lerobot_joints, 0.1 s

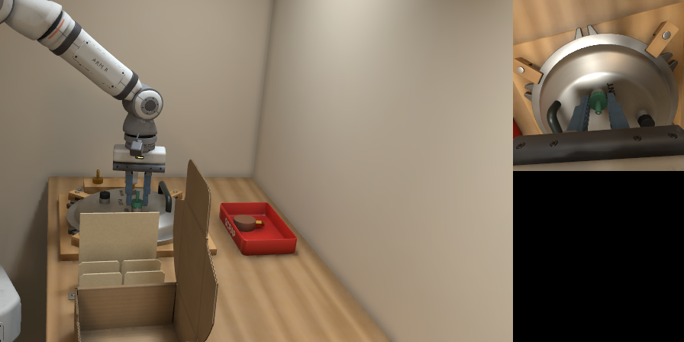R joints 1 4 123 -1 52 -65, 443 -7 91, 0 -1 -100, -91 42 0, 25. Torso joints 345. Camera -118 -1182 615, 57 76 -31, 82 -57 11
{"j1.pos": 0.8, "j2.pos": 4.2, "j3.pos": 123.5, "j4.pos": -0.7, "j5.pos": 52.4, "j6.pos": -65.4, "grip.pos": 22, "t1.pos": 344.5}

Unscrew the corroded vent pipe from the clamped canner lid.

{"j1.pos": 0.7, "j2.pos": 4.2, "j3.pos": 123.5, "j4.pos": -0.9, "j5.pos": 52.6, "j6.pos": -92.6, "grip.pos": 0, "t1.pos": 344.6}
